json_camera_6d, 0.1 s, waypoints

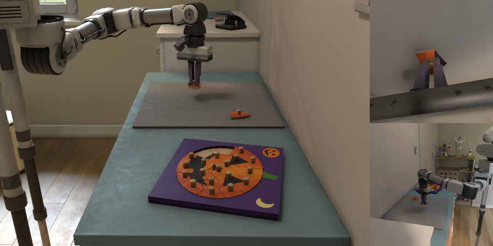R 34 -146 1324, 1 92 39, -92 -15 37, 10. Base. Camera 1229, -1 -92 -38
{"arm": {"position": [0.034, -0.146, 1.324], "rotation": [-0.403, 0.356, -0.843, -0.915, -0.150, 0.374], "gripper": 0.010}, "base": [0.000, 0.000, 0.000]}

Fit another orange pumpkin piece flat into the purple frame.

{"arm": {"position": [0.035, -0.140, 1.294], "rotation": [-0.247, 0.374, -0.894, -0.969, -0.089, 0.231], "gripper": 0.000}, "base": [0.000, 0.000, 0.000]}
